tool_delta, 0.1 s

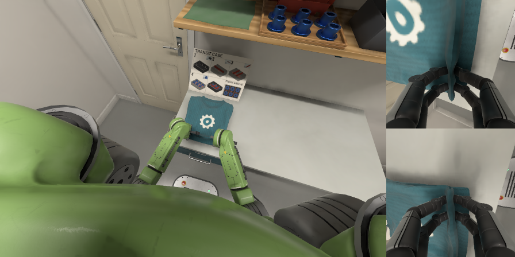R 158 769 301, 10 93 34, -24 36 -90, 5, tips 18 -11 144, 18 10 144, -18 10 145, -18 -9 144. L -40 769 356, 10 93 35, -24 36 -90, 4, tips 19 10 144, 18 -10 144, -18 -10 144, -18 10 145. Base. Camera 827, 0 90 44, 100 0 0

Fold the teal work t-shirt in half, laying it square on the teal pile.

R501503500499500500495t501515493i500478489m500477487r500523489 L500502499499499500496t499489495i500518491m500518491r500480490 B500500500
